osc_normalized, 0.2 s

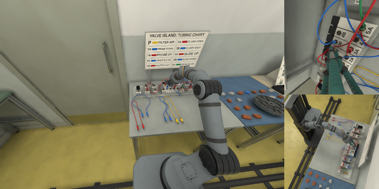R 733 -168 76, 61 -1 -79, -39 -87 -29, 14. Base. Head -5 44. Camera 19 162 635, 72 -6 -69, -9 -100 0

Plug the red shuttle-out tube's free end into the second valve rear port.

[-0.004, -0.001, -0.036, 0.000, 0.000, 0.000, 1.00, 0.000, 0.000, 0.000, 0.000, 0.000]
